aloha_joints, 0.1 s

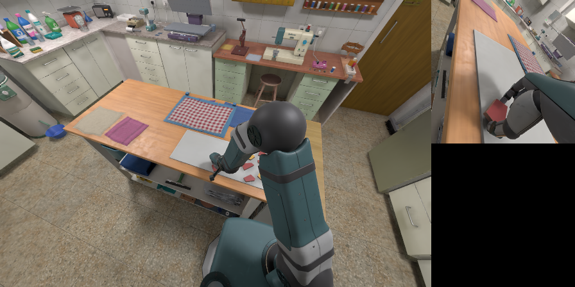R joints -43 36 130 -24 -4, 392 331 24, 5 -2 -100, 69 73 2, 26, tips 15 17 124, 15 73 125, 6 44 72. Torso joints 708. Base. Head 19 53. Camera 10 198 772, 57 20 -80, 33 -94 0
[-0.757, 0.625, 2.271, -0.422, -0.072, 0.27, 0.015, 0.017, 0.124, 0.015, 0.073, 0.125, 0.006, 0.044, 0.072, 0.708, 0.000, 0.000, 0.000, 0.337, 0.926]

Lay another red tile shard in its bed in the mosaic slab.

[-0.734, 0.633, 2.270, -0.434, 0.123, 0.11, 0.015, 0.023, 0.124, 0.015, 0.069, 0.125, 0.006, 0.044, 0.069, 0.709, 0.000, 0.000, 0.000, 0.337, 0.926]
